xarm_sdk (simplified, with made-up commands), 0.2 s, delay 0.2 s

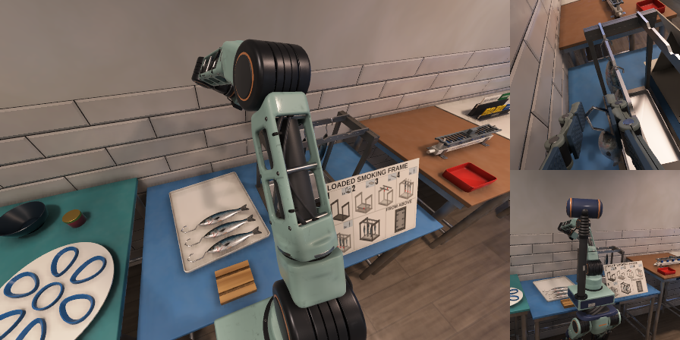R 614 -188 398, 1 -83 -56, -100 0 0, 29. Base. Head -19 44. Camera -3 108 743, 68 -24 -69, -33 -94 0
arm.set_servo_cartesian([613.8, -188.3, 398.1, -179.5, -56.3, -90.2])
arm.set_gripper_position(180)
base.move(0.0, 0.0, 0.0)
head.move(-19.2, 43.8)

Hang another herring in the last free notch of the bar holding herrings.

arm.set_servo_cartesian([603.9, -197.6, 398.1, -180.3, -56.1, -89.7])
arm.set_gripper_position(158)
base.move(0.0, 0.1, 0.0)
